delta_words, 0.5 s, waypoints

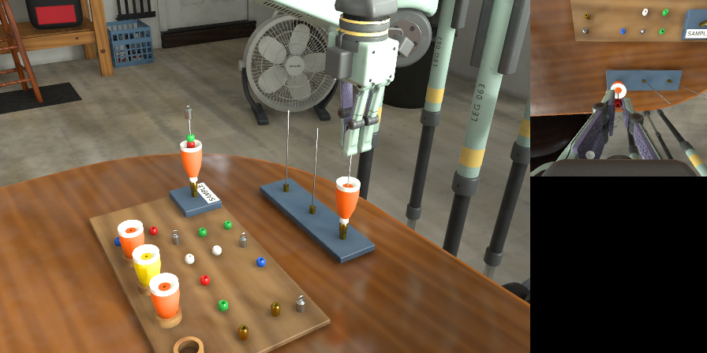R 127 308 654, 0 100 0, -51 0 86, 12. Base. Camera 1258, 0 49 87, 100 -1 0

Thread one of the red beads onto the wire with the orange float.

R down 40 tipaway 0 close 2 B500500500
